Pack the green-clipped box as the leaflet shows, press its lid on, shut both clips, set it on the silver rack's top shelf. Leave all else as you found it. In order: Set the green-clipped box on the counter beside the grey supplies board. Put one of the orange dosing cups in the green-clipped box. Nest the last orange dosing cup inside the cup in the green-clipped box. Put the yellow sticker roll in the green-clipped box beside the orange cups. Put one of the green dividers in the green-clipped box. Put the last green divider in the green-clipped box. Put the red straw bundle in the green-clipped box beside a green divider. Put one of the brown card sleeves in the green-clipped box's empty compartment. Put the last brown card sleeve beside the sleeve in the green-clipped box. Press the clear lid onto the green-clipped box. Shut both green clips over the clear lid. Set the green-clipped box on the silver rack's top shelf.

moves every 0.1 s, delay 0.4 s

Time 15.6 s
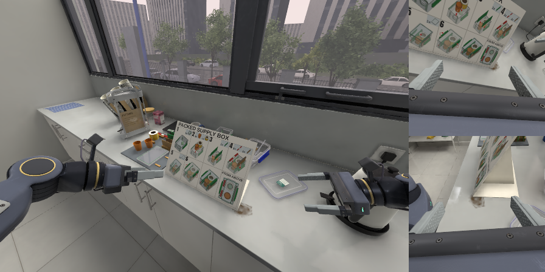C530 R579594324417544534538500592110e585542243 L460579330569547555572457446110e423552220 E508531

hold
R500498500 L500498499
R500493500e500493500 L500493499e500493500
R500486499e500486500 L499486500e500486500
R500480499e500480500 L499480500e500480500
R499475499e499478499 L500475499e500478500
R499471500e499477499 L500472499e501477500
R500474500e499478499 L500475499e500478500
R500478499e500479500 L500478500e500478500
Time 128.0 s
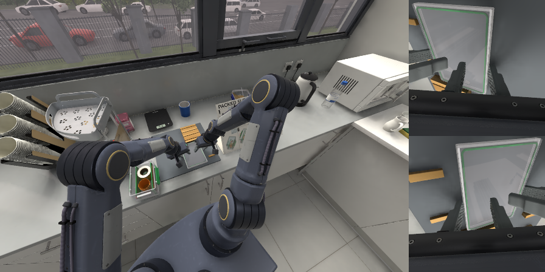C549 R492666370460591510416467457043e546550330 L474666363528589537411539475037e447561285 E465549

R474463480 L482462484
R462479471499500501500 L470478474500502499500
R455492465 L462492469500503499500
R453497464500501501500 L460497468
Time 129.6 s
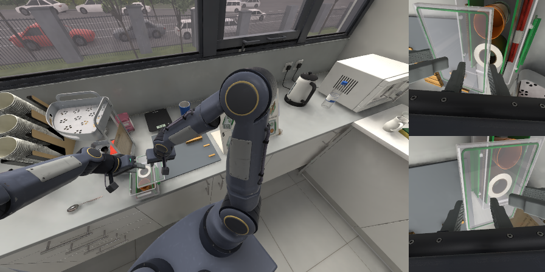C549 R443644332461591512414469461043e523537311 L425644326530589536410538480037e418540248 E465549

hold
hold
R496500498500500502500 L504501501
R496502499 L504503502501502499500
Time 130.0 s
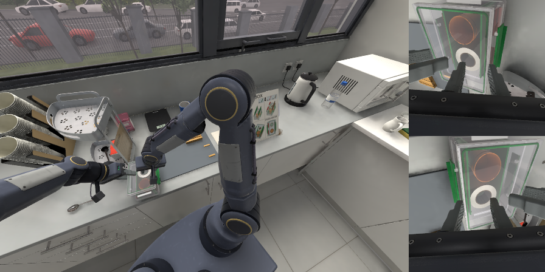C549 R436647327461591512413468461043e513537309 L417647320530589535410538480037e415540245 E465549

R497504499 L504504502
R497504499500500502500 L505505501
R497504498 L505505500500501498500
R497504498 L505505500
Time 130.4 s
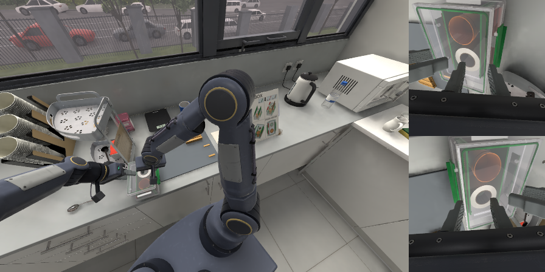C549 R435647327461591513413468462043e512537309 L417647321530589535410538480037e414540245 E465549

R497503498 L505504500
R497503498 L505504500
R497503498 L505504500
R497504498 L505505501
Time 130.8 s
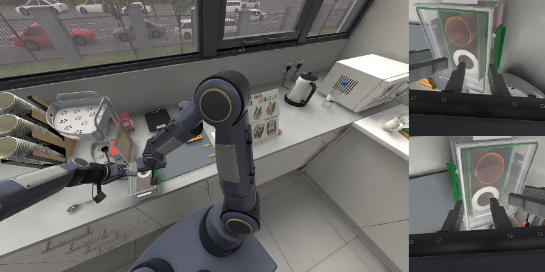C549 R436649327461591513413468462043e510538309 L417650321531588535410539481037e413542246 E465549

R496505498 L505506501
R497506498 L505507500
R497508498 L505509500
R496507498 L505508500
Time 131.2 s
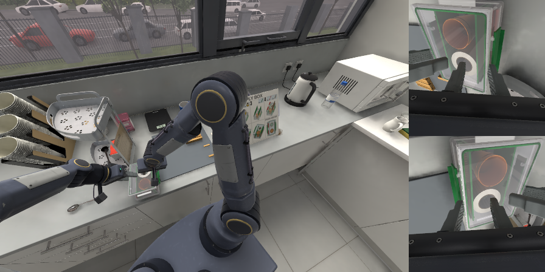C549 R436651327461591513413468462043e509538309 L417651321531588535410539481037e412542248 E465549

R496506497 L505507500
hold
hold
R504497499499499501527 L500500498499501499534
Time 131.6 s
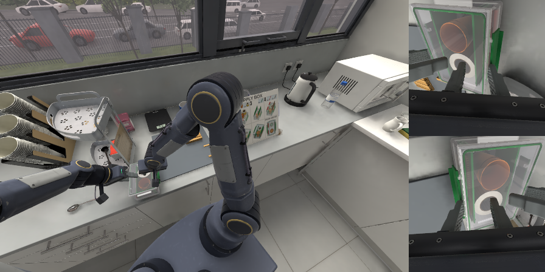C549 R435653327460591513413468462043e506539310 L416653321531588536410539482036e411543249 E465549

R510490500498499502500 L495495496499501498500
R512489499495499504500 L492491494499500497500
R510493496491499507500 L494490493499500495500
R507496495490498509500 L497493493498501493500
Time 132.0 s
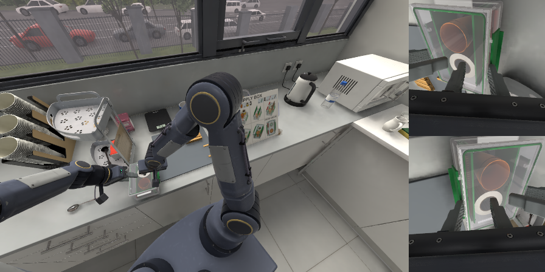C548 R435653327460591513413467462043e506539310 L416653321531588536410540482036e410544249 E465549

R506498495490498509500 L498497494498501492500
R505499495490498508500 L500499494497501492500
R505499495490499508500 L500499494497501491500
R505500495491499509500 L501498495497501491500
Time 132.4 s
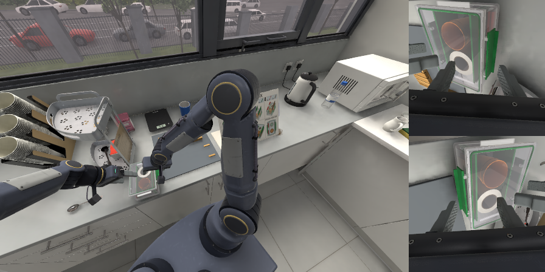C549 R439650327453588505417458464070e516539315 L414650319537586534412545482070e409544247 E465549

R505501495491499509500 L501499494498501491500
R505501496491498509500 L500500494498501492500
R505502496491498509500 L500500494498501491500
R504505496492499509500 L500500495498501491500
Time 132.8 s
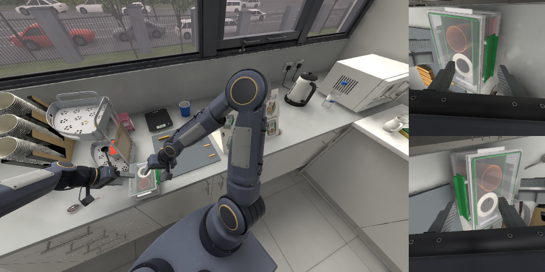C549 R441650324443582492423444469070e528545327 L414650317548583530418554481070e406546247 E465549

R503508497493499509500 L500501495498501492500
R503512498494499510500 L500502496498501492500
R501515499495500510500 L501504496499501492500
R495515497497500509500 L501506496500501491500
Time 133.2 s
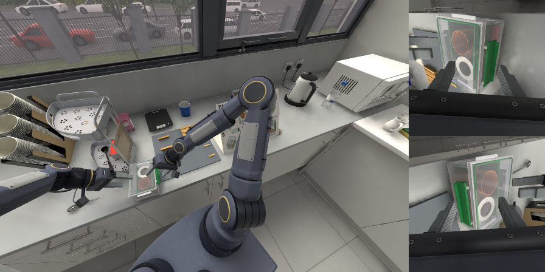C549 R443651323434573481432431475070e540556339 L413650315558577527425563480070e402549248 E465549

R489513495498500507500 L500507496500501492500
R485508493 L499510497501500492500
R484503493 L500511498502500492500
R489498495 L503511499502500493500
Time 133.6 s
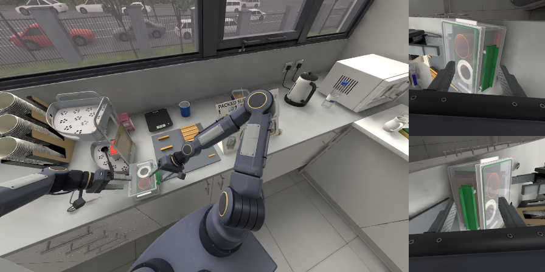C549 R443656322425561475442421481070e549572349 L413651313567570524433571480070e398553250 E465549

R497495498 L507510501501500495500
R503494500 L511508502501500497500
R506494501 L512505503501500497500
R506495501 L512503503
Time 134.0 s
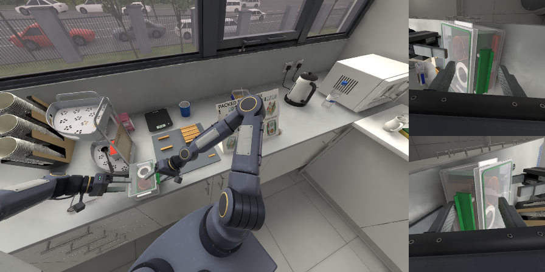C549 R437659320422557474446418482070e545581355 L414656313575561525442579481070e392559252 E465549

R506495501 L512502503
R505495501 L508500501
R505494501 L504499500
R504494500
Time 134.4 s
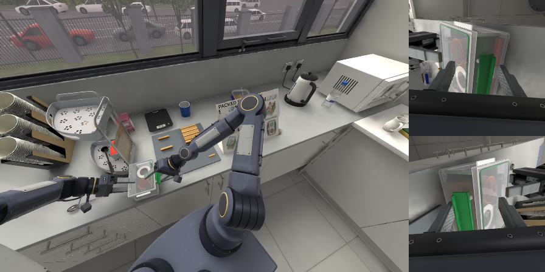C549 R438657321422557474446418482070e545579354 L417659314578557526446582482070e389563254 E465549

R504494500
R503494500 L501497499
R502493500 L500495499
R501491499 L498494499
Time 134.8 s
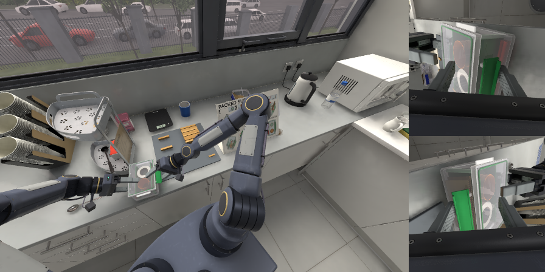C549 R440655321422557474446418482070e549578352 L420659315578557526446582482071e390563255 E465549

R501490499 L496495498
R500489498 L495495497e503498500
R499489498 L495494497
L496494498
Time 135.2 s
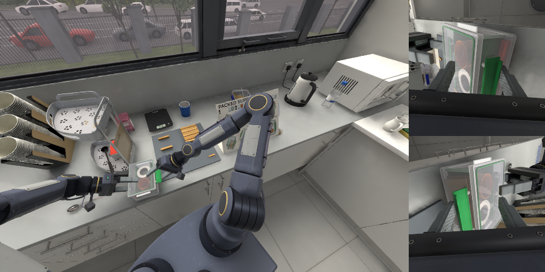C549 R441652322422557474445418482070e551576351 L420658314578557526446582482071e390562254 E465549

R500497499 L496494498
L496494498
L497494498
L498494498
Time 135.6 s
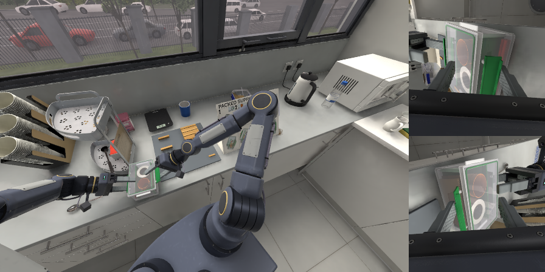C549 R441648321422557474446418482070e552573349 L418656314578557526446582482071e391561254 E465549

L499493498
L500491499
L500490499
L501490499
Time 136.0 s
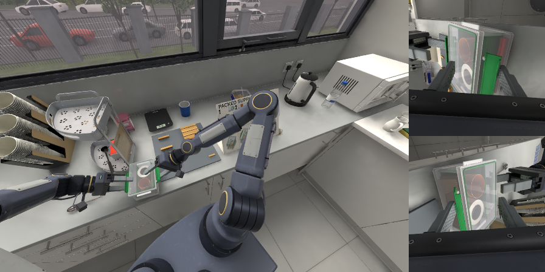C549 R441648321422557474446418482070e552573349 L416653313578557526446582482071e392560252 E465549

L502490499
L502493500
hold
hold
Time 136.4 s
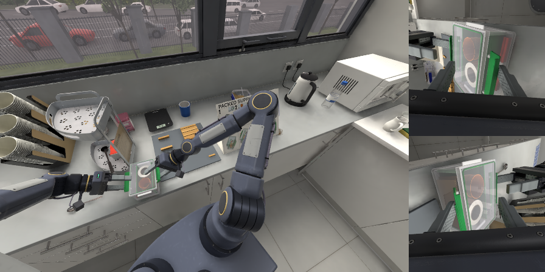C549 R441648321422557474446418482070e552573349 L416650313578557526446582482070e392558251 E465549

hold
hold
hold
L501500499
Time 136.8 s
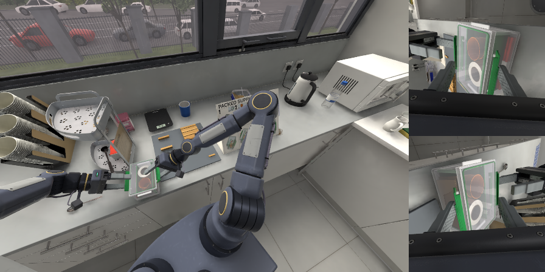C549 R441648322422557474446418482070e552573349 L416648313578557526446582482070e393557250 E465549

R501499500
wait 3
R500501498506501500500 L500500498504500501471
R500502496512501500500 L499501497509500502500
R499501494517501499500 L498501495514500502500
R499501494519501499500 L498502495516500502500
R500500495520501499500 L498503495516500502500
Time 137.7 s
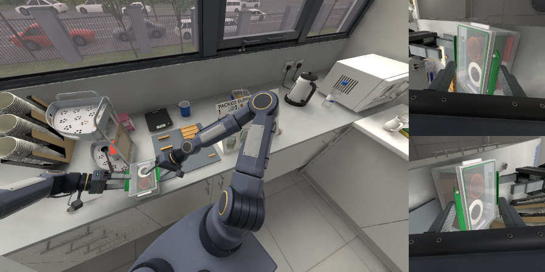C549 R441648322422557475446418482070e551571348 L416648313578557526446582483070e393557250 E465549

R500500495520502499500 L498503496516501502500
R500500496520503500500 L499501497516501503500
R500500496520503500500 L499501497516501503500
R500501496520503500500 L500500497516501502500
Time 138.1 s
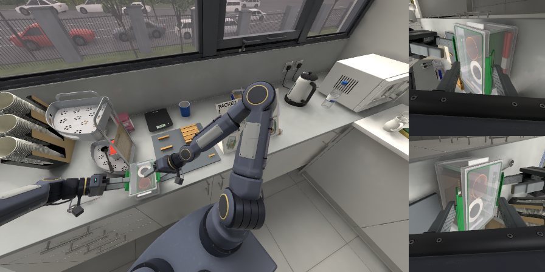C549 R441649320422562488445424466070e543560342 L416649312577554535444583497047e391557246 E465549

R500501496520504500500 L500499497516501502500
R500501496520504500500 L501499497516502503500
R500500497520504500500 L501498497516502503500
R500500498519505501500 L502498497516502502500
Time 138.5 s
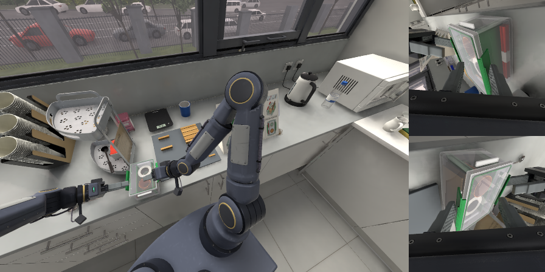C549 R441649319422562511443438446070e523546329 L415650311575546547440578518041e386560240 E465549

R500500498519505502500 L502497498516502502500
R499500498518505502500 L502497498515502503500
R499499498516505502500 L502498498514502503500
R499499498513504502500 L502498498511502502500
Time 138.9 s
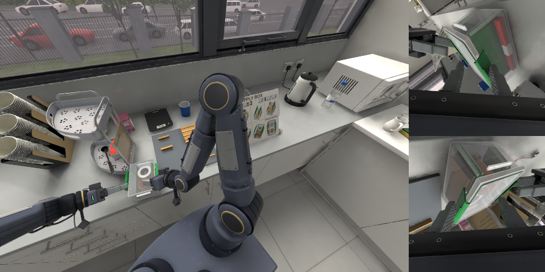C549 R441650318424557530440453435070e510546324 L415650310575539554439571534042e383562236 E465549

R498499498510503502500 L502498499508501501500
R496500497 L505498500505501501500
R493500496502500501500 L509499501
R491499496 L512499503
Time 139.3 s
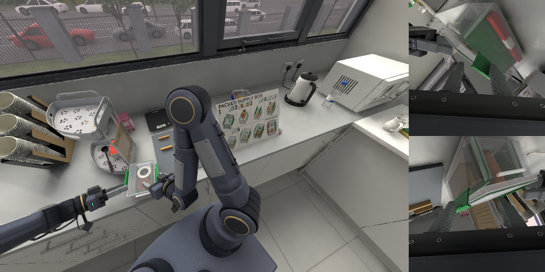C549 R441650318426546549436470430070e490551319 L415649310575529559437559550042e379566233 E465549

R489499496 L513499503
R488499495 L514499503
R487499494 L516498503
R485499492 L519498504e501500509
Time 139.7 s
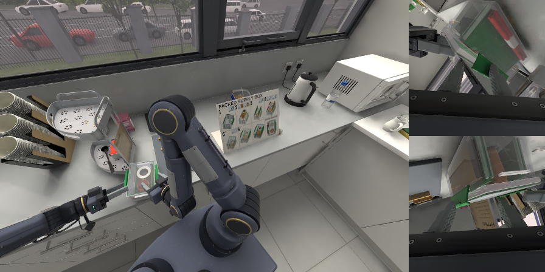C549 R439650317427540555434476429071e482555316 L416649310575526561437554555042e378568232 E465549

R483498492 L521497505
R483498491
R485497491 L520496504501505497506
R491497493 L515495501502506496500
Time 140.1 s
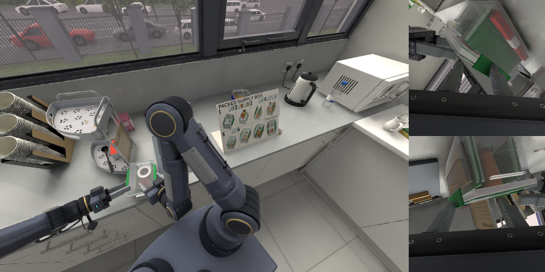C549 R437650317429541557432477431074e481554314 L417650310574527562435554554044e378568232 E465549

R497498495498493504504 L509495500
R501499497 L503497499
R505499500498496502500 L499498498
R506499503497502501500 L497499498
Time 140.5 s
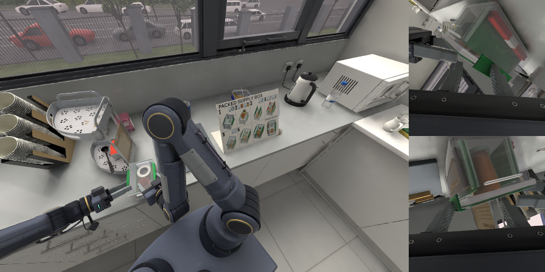C549 R437650317431541560429478433076e480555313 L418650311571529564433553551045e379566232 E465549

R506499504495508502500 L495501498
R503501503494512502500 L496504498
R501504503495512502500 L499506499
R498504502495512502500 L502504500
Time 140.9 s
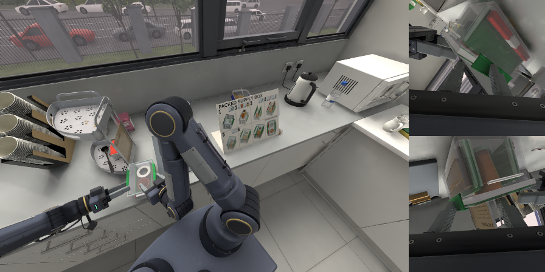C549 R438650317427540555433475430070e481555315 L417649310575526560437554555041e378568233 E465549

R497501502495511502500 L504501501
R495499500497507502500 L507500501
R493499498499503501500 L509500502
R492499497 L510499503
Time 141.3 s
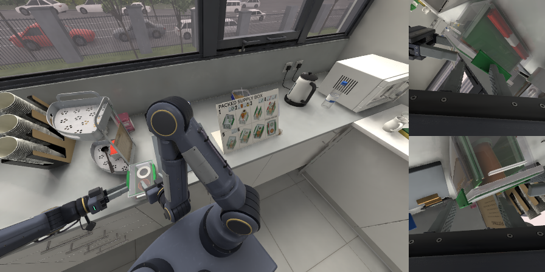C549 R439651319435542563424469443070e480555314 L415651309576525560438555556041e377570233 E465549

R492499497 L511499503
R493499496
R493499496
hold
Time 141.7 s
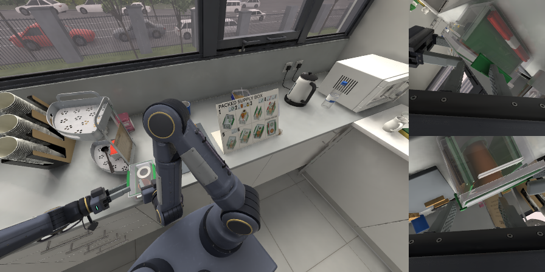C549 R437651319440544567420465451070e479556313 L417652310576525560437555556041e377570233 E465549

hold
R494499496499497503507 L509501504500502499480
L507502505
L507502505
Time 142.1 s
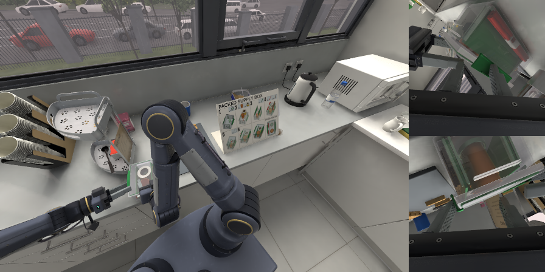C549 R436651319443544569418467453073e479555312 L417652310574526562436554554042e377569233 E465549

R494497497 L507501504
R494489497 L510490502
R495477496 L512479501
R499465494 L516466499
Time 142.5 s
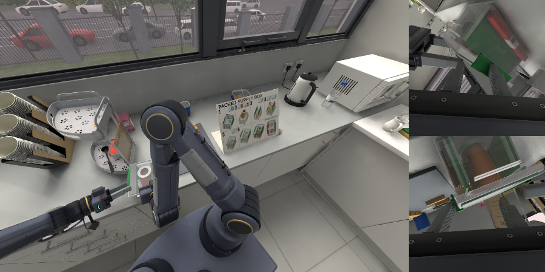C549 R436651319443544569418468453073e478556312 L417652311574526562436554554041e377570234 E465549

R504458493e544471497 L521460497
R506454493e552471496 L523456497501503499490
R505452493 L522453498
R503450494500496503500 L520451498501502499500
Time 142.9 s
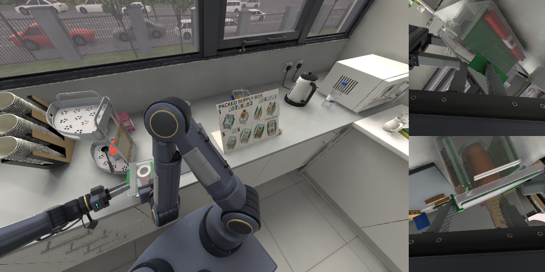C549 R437646318443545569418467453073e487549311 L417647311574527562435555553029e380564231 E465549

R501449495500495503500 L518451498502501499500
R498449496500494504500 L515451499502500498500
R496448497500494504500 L513451500501500498500
R494449497500494503500 L512452500501500498500
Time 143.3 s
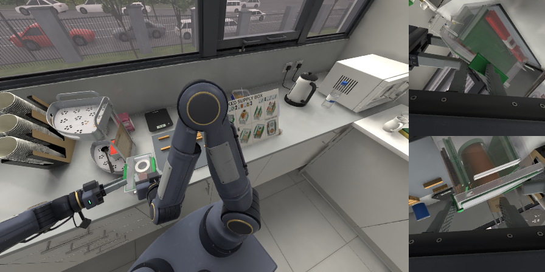C549 R440631317443545569418467454073e503540309 L421632310574527562435555553029e388555226 E465549

R494449497500494503500 L512451500501500499500
R494450497500493503500 L512452500501500499500
R495450498500493503500 L512452501502500499500
R495449497501493503500 L512451501502500498500
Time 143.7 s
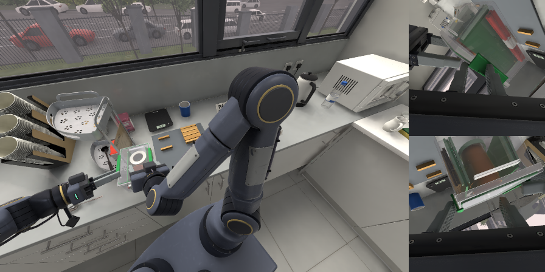C549 R442613317441545567419467451073e529534304 L423613309571527565433554551029e401544218 E465549

R494448497501494503500 L512451500501500498500
R494449496500494503500 L512451500501500499500
R494449496500494504500 L512452500502500499500
R493451496500493504500 L510453500502500499500
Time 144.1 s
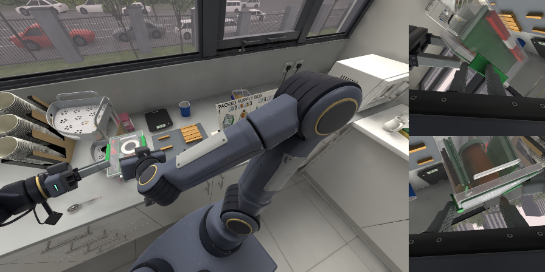C549 R442594317438546564421467448073e547534298 L423595309568527568431554548028e414538210 E465549

R489452495500492503500 L507453498501499498500
R479458491500491503500 L498460495501498499500
R470467488500490503500 L488468491502497499500
R461477485500489503500 L480478488502496499500
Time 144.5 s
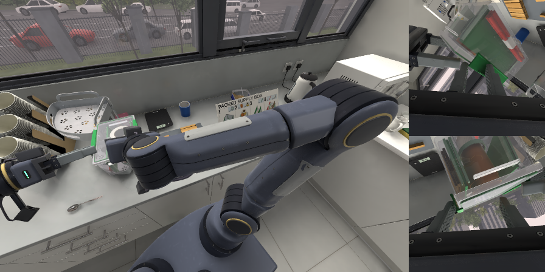C549 R442575318436546562424467445074e556536295 L423576308565527571429554545028e424535203 E465549

R457483484500488503500 L477484487501495499500
R457487483500488503500 L476488487501495499500
R460488484500489504500 L479490488501496499500
R468491486500490504500 L486492491502497499500
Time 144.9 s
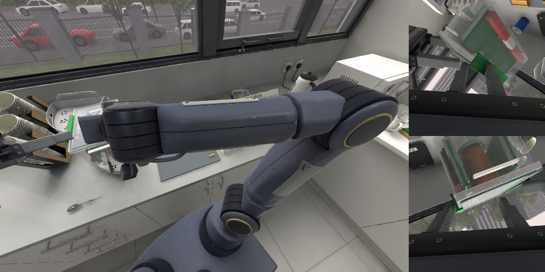C549 R437559316431546556428467439073e554535296 L419560306560527575426554540028e430534200 E465549

R476492488500492503500 L493493495502499499500
R486495490499494503500 L502496499
L507497502501503499500
R495497493 L510498503
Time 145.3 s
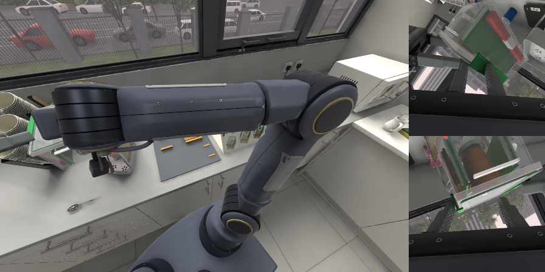C549 R423554312425546549435467431073e543534300 L406555300551527582422554531028e433534199 E465549

hold
B500501499
B499507493
B497518482
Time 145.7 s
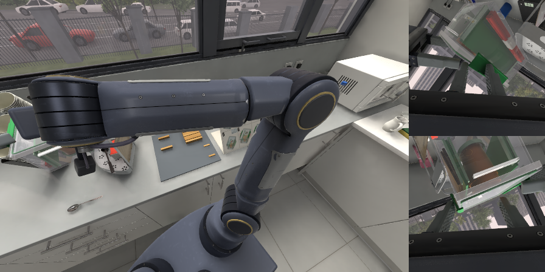C549 R417553311423545545438467428073e539533301 L401554297548527584421554528028e434534199 E465549

B495531469
B493543458
B492554447
B491561440
